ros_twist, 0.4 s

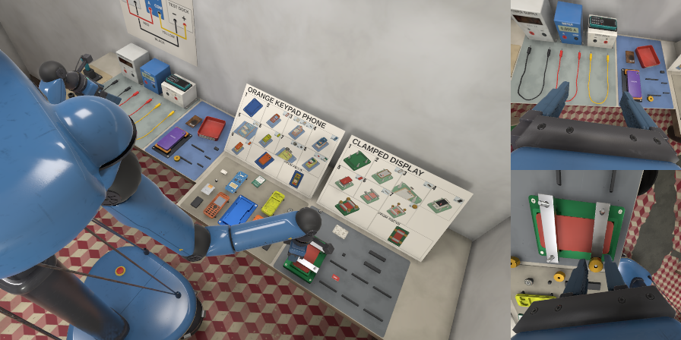R 379 -545 859, 0 0 -100, -96 -29 0, 32. L 452 329 1029, 64 -7 -77, -11 -99 0, 94. Base. Camera -91 -599 1879, 54 27 -80, 54 -84 8

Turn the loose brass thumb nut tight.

right_twist: {linear: {x: 0.000, y: 0.001, z: 0.000}, angular: {x: -0.01, y: 0.00, z: 0.42}}
right_gripper: {position: 0.012}
left_twist: {linear: {x: 0.000, y: 0.000, z: 0.000}, angular: {x: 0.00, y: 0.00, z: 0.00}}
left_gripper: {position: 0.094}
cmd_vel: {linear: {x: 0.000, y: 0.000}, angular: {z: 0.000}}
